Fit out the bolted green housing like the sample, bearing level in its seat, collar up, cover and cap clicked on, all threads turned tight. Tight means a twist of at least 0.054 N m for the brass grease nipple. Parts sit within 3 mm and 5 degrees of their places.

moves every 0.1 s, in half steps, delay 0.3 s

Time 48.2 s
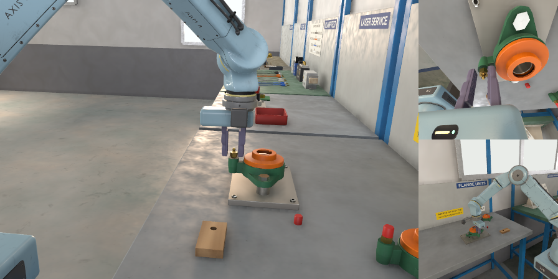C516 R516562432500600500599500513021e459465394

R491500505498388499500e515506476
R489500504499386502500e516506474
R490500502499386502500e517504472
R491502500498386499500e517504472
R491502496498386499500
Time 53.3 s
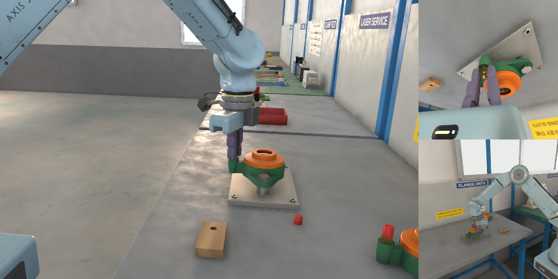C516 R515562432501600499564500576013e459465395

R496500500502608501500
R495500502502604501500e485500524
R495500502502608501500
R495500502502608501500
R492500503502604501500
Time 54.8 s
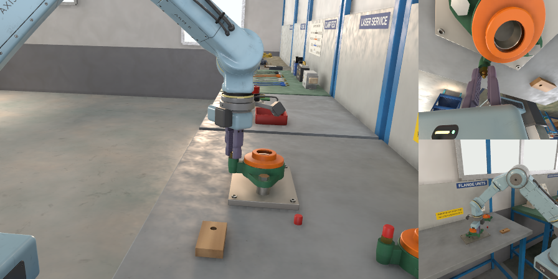C516 R514562429500600499554499416019e450465409

R505500509500392500500
R504500511500382500500
R502502510499384502500
R500502509499386502500
R499500508500388500500e521502468
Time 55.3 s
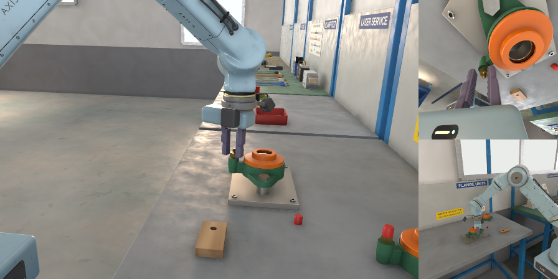C516 R516562431500600500593500464021e454465402

R497498507500386500500e519500467
R495500506498388499500e517500472
R492502508498384499500e517502472
R491500505500384500500
R491500500500386500500
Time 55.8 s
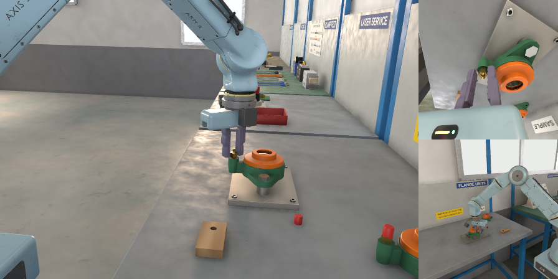C516 R515562433500600500575500566021e460465394

R489500500500388500500
R490500498498386499500
R491500496498386499500e516504468
R492500494500386500500e520506465
R495500491499386502500e517506466
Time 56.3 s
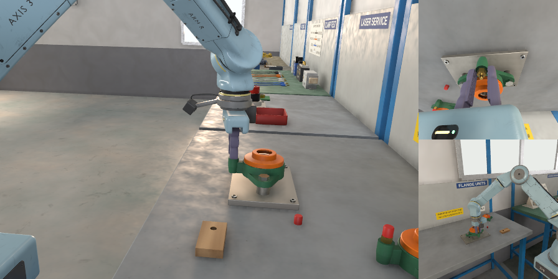C516 R512562434500600500476500597021e463465387

R495500491498388499500e516508468
R497500492500390500500
R500500491500392500500
R502500490500394500500
R502502490498394499500
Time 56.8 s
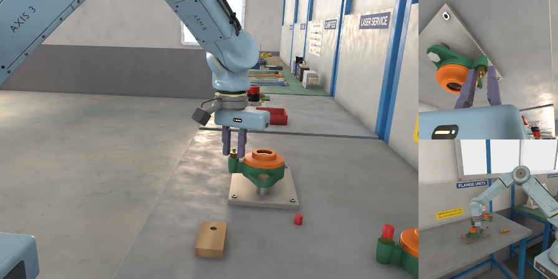C516 R511562432500600500403500524021e468467378

R504502491498396499500e519516471
R506500496499396502500e524520471
R510500498499406502500e526524472
R506500501500444500500e517516481
hold
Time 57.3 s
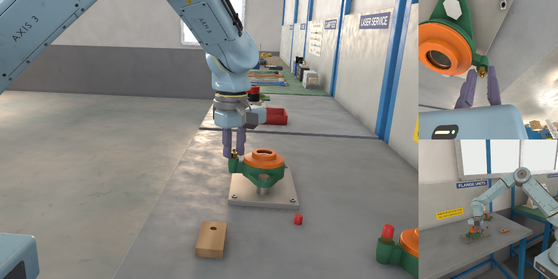C516 R511562430500600499428500431021e473471370

hold
R500500500500504500500
R499500502500524500500
R498500504500542500489
R498500504500532500500
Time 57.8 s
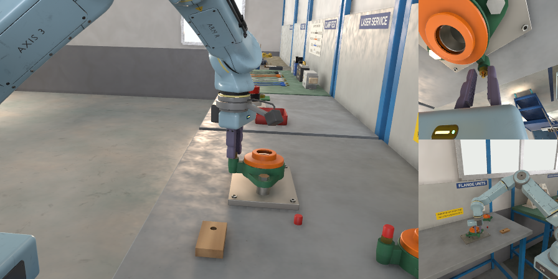C516 R512562430500600500455500411021e475473368

R499500502
hold
R500500500500506500500
R499500502502544501496
R498500505503584499504
